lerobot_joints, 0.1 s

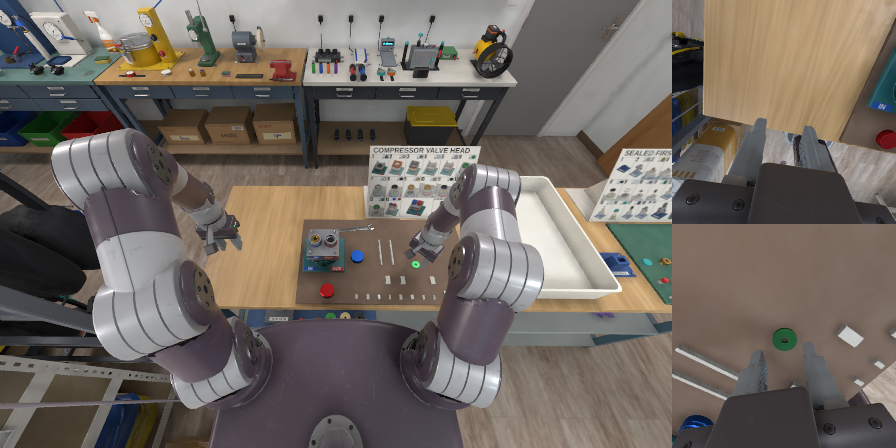R joints 17 40 41 83 1 17 27, 418 -297 59, 0 1 -100, -71 -70 0, 40. L joints 22 15 31 103 1 29 -21, 388 318 216, 2 0 -100, 4 -100 0, 37. Torso joints 856. Base. Head 0 55. Camera 15 -1 861, 57 0 -82, 0 -100 0
{"right_j1.pos": 17.0, "right_j2.pos": 39.9, "right_j3.pos": 40.6, "right_j4.pos": 83.1, "right_j5.pos": 1.1, "right_j6.pos": 16.7, "right_j7.pos": 27.4, "right_grip.pos": 42, "left_j1.pos": 22.0, "left_j2.pos": 15.4, "left_j3.pos": 31.2, "left_j4.pos": 103.2, "left_j5.pos": 1.1, "left_j6.pos": 29.3, "left_j7.pos": -20.6, "left_grip.pos": 40, "t1.pos": 856.2, "forward.pos": 0.0, "left.pos": 0.0, "turn_left.pos": 0.0, "pan.pos": 0.1, "tilt.pos": 55.0}

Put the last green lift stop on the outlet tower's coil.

{"right_j1.pos": 17.4, "right_j2.pos": 40.4, "right_j3.pos": 40.5, "right_j4.pos": 82.7, "right_j5.pos": -0.4, "right_j6.pos": 16.5, "right_j7.pos": 28.3, "right_grip.pos": 42, "left_j1.pos": 22.0, "left_j2.pos": 15.4, "left_j3.pos": 31.2, "left_j4.pos": 103.2, "left_j5.pos": 1.0, "left_j6.pos": 29.3, "left_j7.pos": -20.5, "left_grip.pos": 40, "t1.pos": 856.2, "forward.pos": 0.0, "left.pos": 0.0, "turn_left.pos": 0.0, "pan.pos": 0.0, "tilt.pos": 55.0}
